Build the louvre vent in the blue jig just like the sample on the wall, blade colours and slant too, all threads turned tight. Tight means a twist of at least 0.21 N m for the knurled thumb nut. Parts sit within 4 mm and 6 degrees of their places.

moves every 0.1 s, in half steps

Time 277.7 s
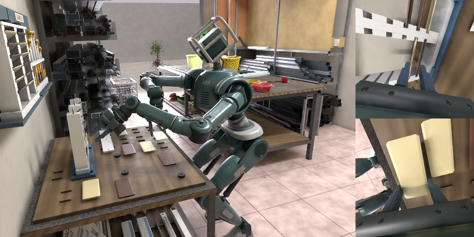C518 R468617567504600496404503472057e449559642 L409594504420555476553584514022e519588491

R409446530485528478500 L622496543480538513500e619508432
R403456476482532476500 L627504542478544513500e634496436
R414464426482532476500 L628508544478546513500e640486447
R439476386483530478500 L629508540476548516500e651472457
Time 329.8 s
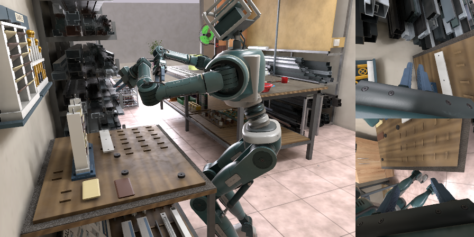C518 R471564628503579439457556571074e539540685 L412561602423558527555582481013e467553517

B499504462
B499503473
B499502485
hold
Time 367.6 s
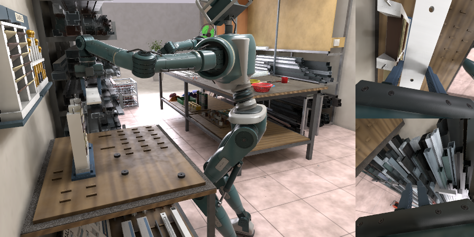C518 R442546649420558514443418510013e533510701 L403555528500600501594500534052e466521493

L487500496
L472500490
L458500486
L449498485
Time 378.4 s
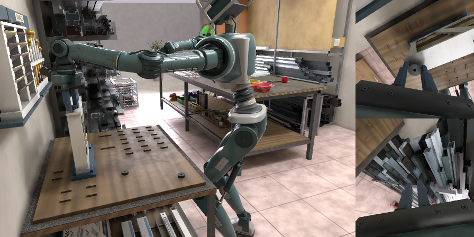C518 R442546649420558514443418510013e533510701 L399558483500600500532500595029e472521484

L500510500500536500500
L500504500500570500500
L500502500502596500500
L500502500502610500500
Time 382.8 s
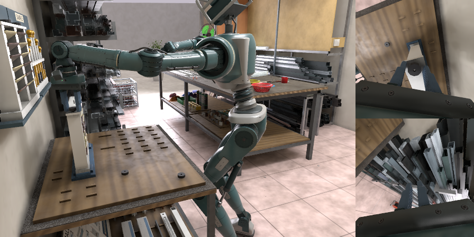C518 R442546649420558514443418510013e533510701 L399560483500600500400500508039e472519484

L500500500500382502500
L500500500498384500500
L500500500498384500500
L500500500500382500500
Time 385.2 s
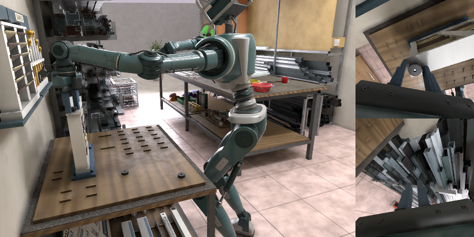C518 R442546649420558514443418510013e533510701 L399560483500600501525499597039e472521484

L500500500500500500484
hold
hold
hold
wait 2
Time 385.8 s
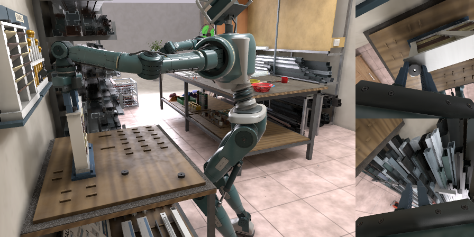C518 R442546649420558514443418510013e533510701 L399560483500600501525499597028e472521484

L500500500500536500500
L500500500500574500500
L500500500500600500500
L500500500500610500500
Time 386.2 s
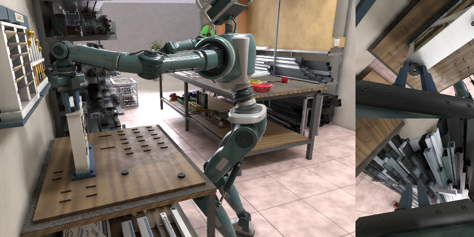C518 R442546649420558514443418510013e533510701 L399560483500600500564500577028e472521484

L500500500500616500500
L500500500500618500500
L500500500502616500500
L500500500502616500500
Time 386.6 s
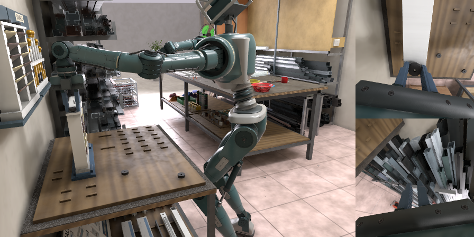C518 R442546649420558514443418510013e533510701 L399560483500600500600500505028e472521484

L500500500500616500500
L500500500500618500500
L500500500500618500500
L500498500502618500500
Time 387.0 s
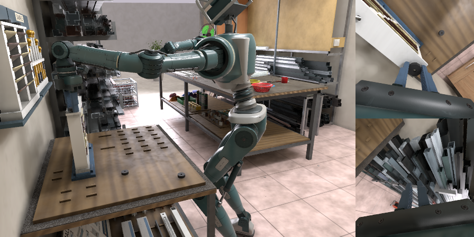C518 R442546649420558514443418510013e532510701 L399560483500600500571500429028e472521484

L500498500502616500500
L498498500500616500500
L500498500500616500500
L500498500502618500500
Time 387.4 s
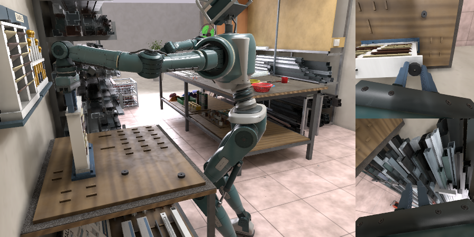C518 R442546649420558514443418510013e533510701 L399560483500600500496500400028e472520484

L500498500502618500500
L500498502500618500500
L500498502500616500500
L500498500500616500500
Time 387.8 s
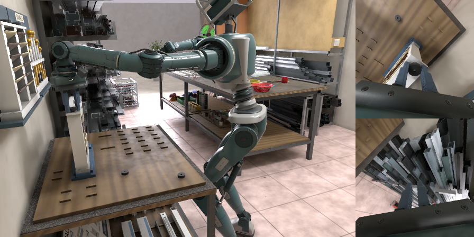C518 R442546649420558514443418510013e533510701 L399560483500600500423500436028e473520483

L500498500502618500500
L500498500502618500500
L500498500500616500500
L500498500500616500500
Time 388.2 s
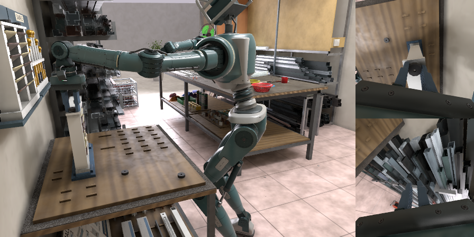C518 R442546649420558514443418510013e533510701 L399560483500600500401500514027e473520483

L500498500500616500500
L500498500500616500500
L500498500500608500500
L500498500500592500500
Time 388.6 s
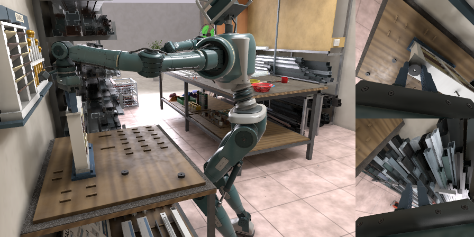C518 R442546649420558514443418510013e533510701 L399560483500600500442500581027e473520483

L500498500500556500500
hold
hold
L502498500500500500500
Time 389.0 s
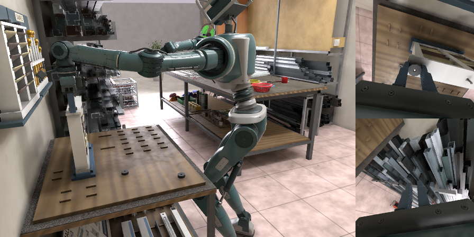C518 R442546649420558514443418510013e533510701 L399560483500600500464500593027e473520483

hold
L500498500500500500512
L500498500
hold
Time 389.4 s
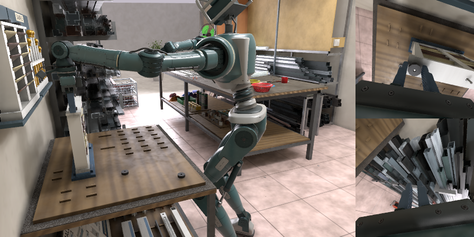C518 R442546649420558514443418510013e532510701 L399560483500600500464499593037e473520483

L500502500
L500502500500494500500
L500502500500468500500
L500500500500436500500e502494500
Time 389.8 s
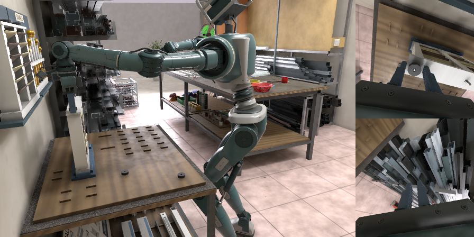C518 R442546649420558514443418510013e532510701 L399560483500600500456499590039e473520483

L500500500500408500500
L500500500500392500500
L502500500500384500500
L500500500500384500500
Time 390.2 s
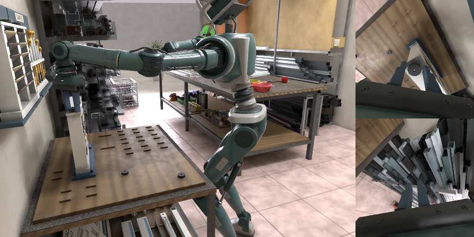C518 R442546649420558514443418510013e532510701 L399560483500600501407500538039e473519483

L500500500498384500500
L500500500498384500500
L500500500500382500500
L500500500500382500500
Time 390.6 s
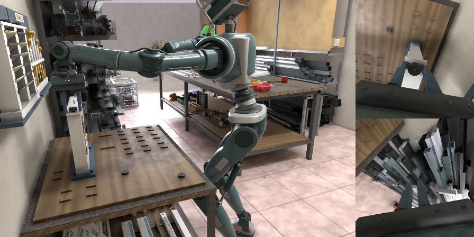C518 R442546649420558514443418510013e532510701 L399560483500600500410500457039e473520483

L500500500500382500500
L500500500498384500500
L500500500498384500500
L500500500500384500500
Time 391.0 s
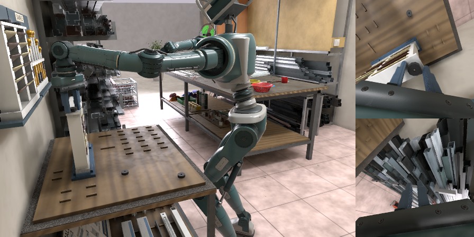C518 R442546649420558514443418510013e532510701 L399560483500600500471500404039e472520484

L500500500500384502500
L500500500498384500500
L500500500498382500500
L500500502500382500500
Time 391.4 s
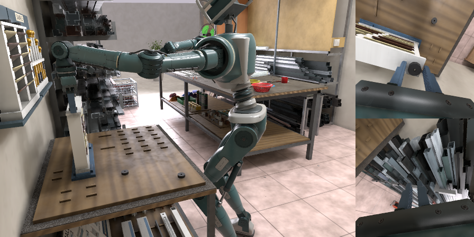C518 R442546649420558514443418510013e532510701 L399560483500600500552500414039e472521484

Re500500498 L500500500500384500500e502496498
L500500500500384500500
L500498500498382500500
L500500500498382500500
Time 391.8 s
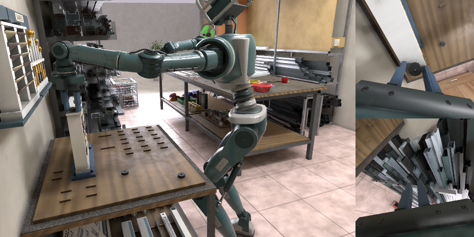C518 R442546649420558514443418510013e533510701 L399560483500600500598500481039e472520484

L500500500500384500500
L500500500500384500500
L500500500500384500500
L500502500498386500500
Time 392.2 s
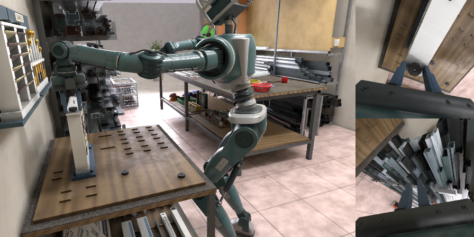C518 R442546649420558514443418510013e533510701 L399560483500600500580500560039e472521484

L500500500498396500500
L500500500500416500500
L500500500500450500500
L500500500500480500500
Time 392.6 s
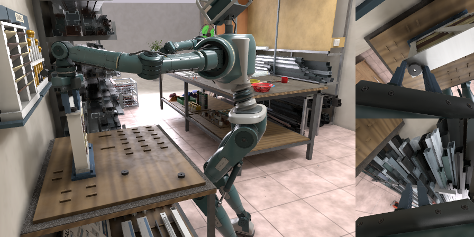C518 R442546649420558514443418510013e533510701 L399560483500600500533500594039e472521484

hold
L500500500500500500484
hold
hold
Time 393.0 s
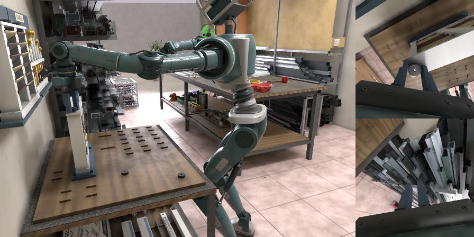C518 R442546649420558514443418510013e533510701 L399560483500600500531500595028e472521484

hold
hold
hold
L500500500500538500500
L500500500500574500500
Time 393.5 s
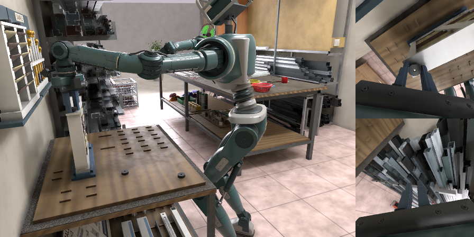C518 R442546649420558514443418510013e533510701 L399560483500600500547500588028e472521484

L500500500500600500500
L500500500502610500500
L500500500502616500500
L500500500502616500500
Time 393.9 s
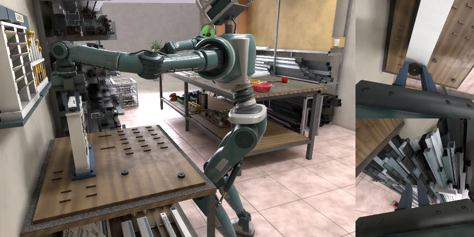C518 R442546649420558514443418510013e533510701 L399560483500600500596500529028e472521484

L500500500500616500500
L500500500500616500500
L500500500500618500500
L500500500502618500500
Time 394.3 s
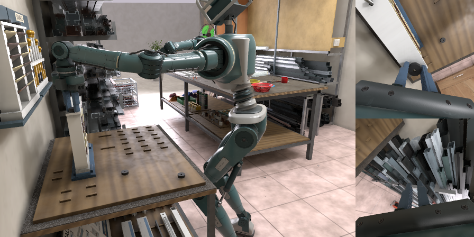C518 R442546649420558514443418510013e533510701 L399560483500600500586500449028e472521484

L500500500502618500500
L500500500500616500500
L500500500500618500500
L500500500500618500500
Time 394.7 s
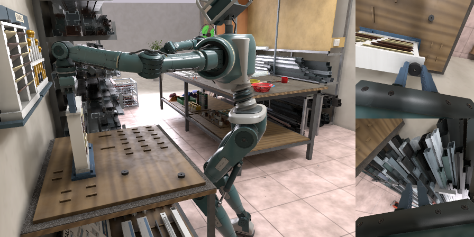C518 R442546649420558514443418510013e533510701 L399560483500600500520500402028e473521483

L500500500500616500500
L500500500500616500500
L498500500500616500500
L498498500502616500500
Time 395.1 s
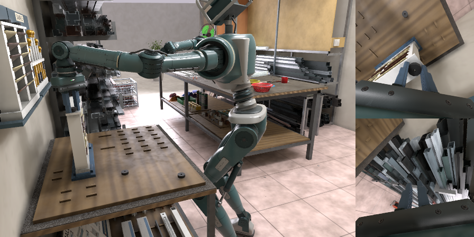C518 R442546649420558514443418510013e533510701 L399560483500600500441500419028e473521483

L500498500502618498500
L500498502500618500500
Re500498500 L500498502500618500500e502492498
L500498500502616500500
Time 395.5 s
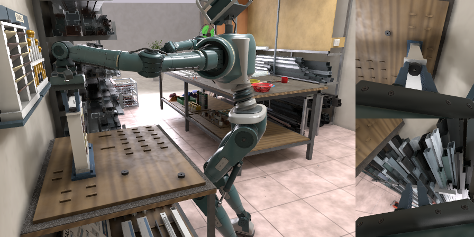C518 R442546649420558514443418510013e533510701 L399560483500600500401500490028e473520483

L500498500502616500500
L500498500500618500500
L500498500500618500500
L500498500500614500500
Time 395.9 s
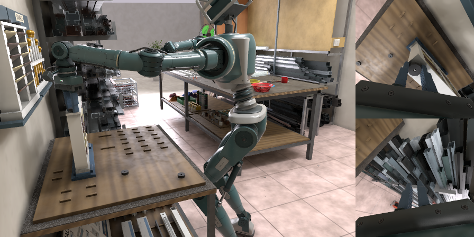C518 R442546649420558514443418510013e533510701 L399560483500600500426500567027e473519483

L500498500500606500500
L500498500500592500500
L500498500500556500500
L500498500500522500500
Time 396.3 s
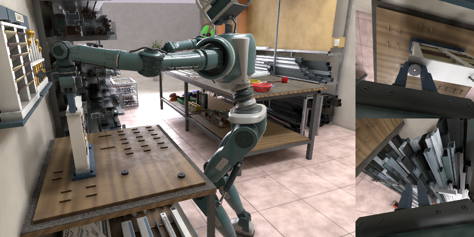C518 R442546649420558514443418510013e533510701 L399560483500600500469500595027e473519483

hold
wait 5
L502496500
hold
hold
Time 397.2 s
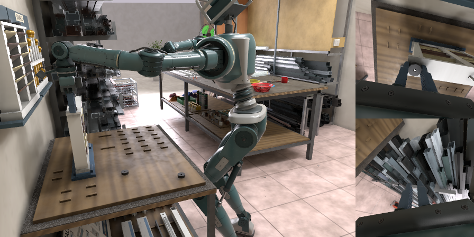C518 R442546649420558514443418510013e533510701 L399560483500600500470500595027e473519483

hold
L500498500500500500512
hold
L500500500
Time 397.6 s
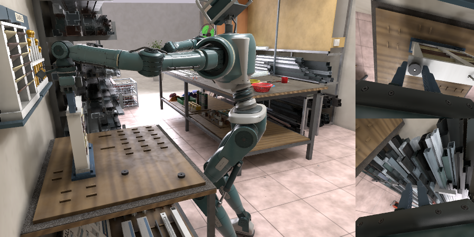C518 R442546649420558514443418510013e533510701 L399559483500600501470499595039e473519483

hold
L500502500500484498500
L500500500500458500500
L500500502500428500500
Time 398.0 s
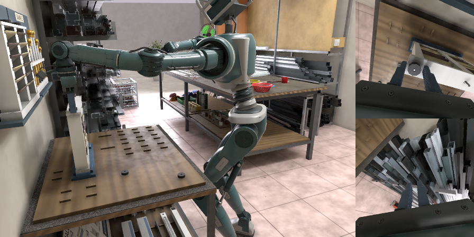C518 R442546649420558514443418510013e533510701 L399560483500600501452499588039e473519483

L502500500498402500500
L500500500498388500500
L500500500500384500500
L500500500500384500500
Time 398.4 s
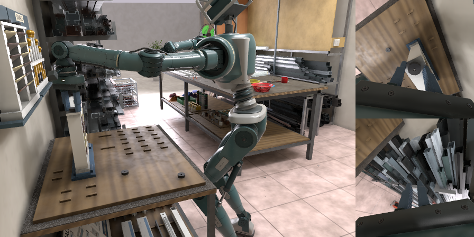C518 R442546649420558514443418510013e533510701 L399560483500600500404500528039e473520483

L500502500500384500500
L500502500498382500500
L500500500498382500500
L500498500500384502500
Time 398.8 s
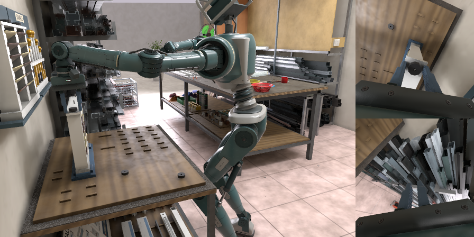C518 R442546649420558514443418510013e533510701 L399560483500600500415500447039e472520484

L500500500500384502500
Re500502500 L500500500500384500500e502494498
L500500500500384500500
L500500500498382500500
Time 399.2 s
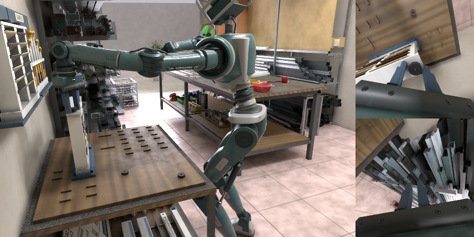C518 R442546649420558514443418510013e533510701 L399560483500600500481500402039e473519483

L500500500498382500500
L500500500500384500500
L500500500500384500500
L500500500500392500500
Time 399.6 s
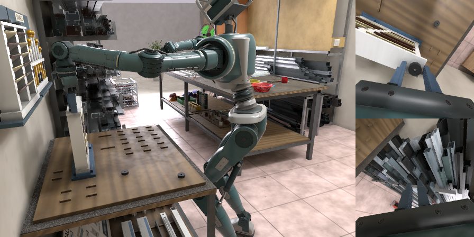C518 R442546649420558514443418510013e533510701 L399560483500600500560500420039e472520484

L500500500500410500500
L500500500500438500500
L500500500500470500500
hold
